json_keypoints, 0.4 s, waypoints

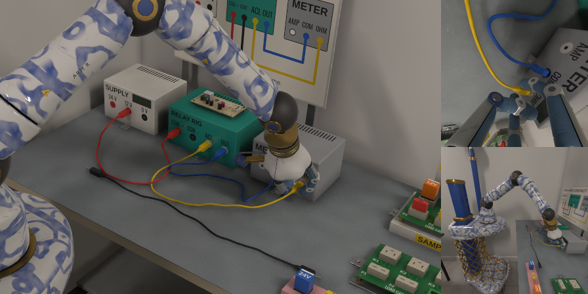R 612 -269 45, 42 -1 -91, 91 -2 42, 28, tips 0 27 108, 17 9 146, -17 9 146. Base. Camera -469 -754 863, 72 45 -53, 55 -83 6
{"arm": {"points": [561.7, -267.9, 154.5, 590.2, -268.7, 35.5, 633.6, -269.4, 55.5], "thumb": [0.0, 27.0, 107.8], "index": [16.9, 9.4, 146.2], "middle": [-16.8, 9.4, 146.4]}, "base": [0.0, 0.0, 0.000]}

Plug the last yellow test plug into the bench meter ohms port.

{"arm": {"points": [539.7, -268.6, 146.6, 581.9, -268.8, 31.8, 622.3, -269.0, 56.4], "thumb": [0.0, 27.1, 106.9], "index": [17.3, 9.3, 146.5], "middle": [-17.2, 8.9, 146.6]}, "base": [-0.2, 0.0, 0.001]}
